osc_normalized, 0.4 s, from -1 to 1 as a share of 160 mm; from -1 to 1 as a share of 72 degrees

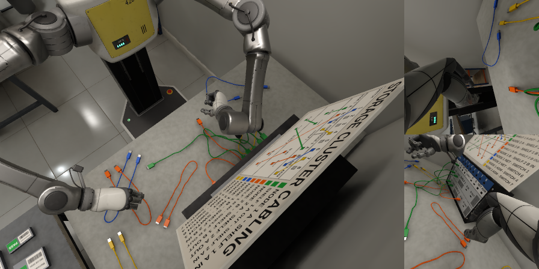R 620 -351 193, 13 22 -97, 66 71 25, 14, tips 15 29 134, 17 72 136, 7 47 80, -11 44 71. L 499 72 170, -62 -33 -71, 49 -87 -2, 12, tips 15 -31 134, 17 -70 135, 7 -47 80, -11 -44 71. Base. Camera 830 -220 941, -29 24 -93, 65 76 -1

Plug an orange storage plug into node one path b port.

[0.000, -0.002, -0.001, 0.000, 0.000, 0.000, 0.73, 0.000, 0.000, 0.000, 0.000, 0.000, 0.000, 0.000, 0.000, 0.000, 0.000, 0.000, 0.000, 0.032, -0.064, -0.492, -0.012, 0.009, -0.325, 0.78, 0.000, 0.000, 0.000, 0.000, 0.000, 0.000, 0.000, 0.000, 0.000, 0.000, 0.000, 0.000, 0.000, 0.000, 0.000]
